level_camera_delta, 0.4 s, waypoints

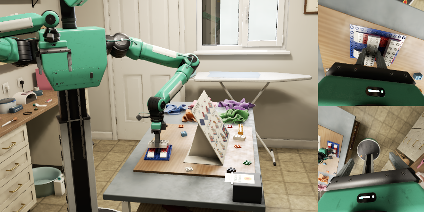R -444 257 1521, 0 100 0, -92 0 -39, 110. L -30 692 1755, -1 100 0, 11 0 99, 31. Base. Camera 1604, -1 27 96, 100 3 0

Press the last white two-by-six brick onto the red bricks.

R500500500500500500500 L501502501500501500490 B500500500
